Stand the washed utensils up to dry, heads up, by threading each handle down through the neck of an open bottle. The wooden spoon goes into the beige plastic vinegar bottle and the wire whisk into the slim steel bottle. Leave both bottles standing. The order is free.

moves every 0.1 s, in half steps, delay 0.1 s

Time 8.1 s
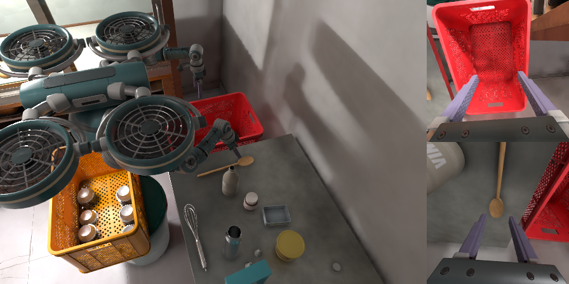C553 R532774439534593512466500594045e477715388 L484753521500600501472499596080e429698521

R500538500e502540499 L500536500e500540500
R500532500e504540498 L500530500e501538502
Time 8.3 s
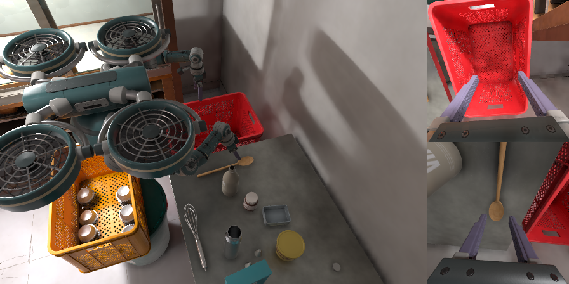C553 R532778439534593512466500594045e477720388 L484757521500600501471499596080e429702521

R500524500e504532498 L500524500e501530502
R500516500e500520500 L500518500e501520502
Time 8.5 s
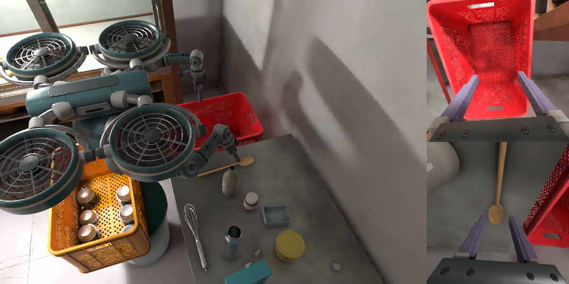C553 R532782439534593512466500594045e478724388 L484760521500600501471499596080e429706521

R500510500e500510500 L500510500e500510500
hold
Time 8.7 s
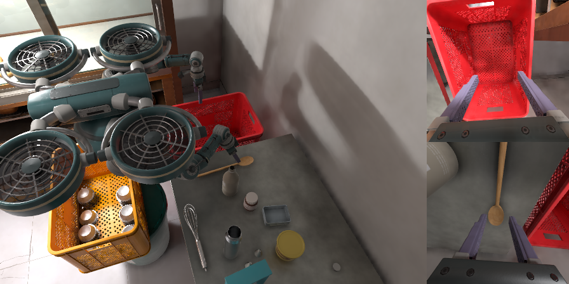C553 R532783439534593512466500594045e478726387 L484762521500600501471499596080e429708521

hold
hold
